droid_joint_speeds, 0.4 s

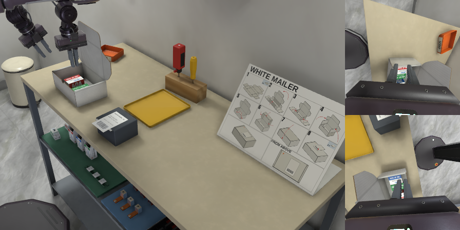R joints 90 24 -107 102 -73 -4 90, 424 -66 215, 0 0 -100, -98 21 0, 5. L joints 79 65 -115 118 -36 -30 37, 440 221 157, 39 -13 -91, 92 1 39, 24. Torso joints 939. Base. Camera -199 -1274 886, 57 59 -58, 72 -69 1

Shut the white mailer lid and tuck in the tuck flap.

[0.08, -0.48, -0.07, -0.55, 0.07, 0.24, -0.22, 1.00, 0.00, 0.00, 0.00, 0.00, 0.00, 0.01, 0.00, 0.78, -0.001, 0.000, 0.000, 0.000]
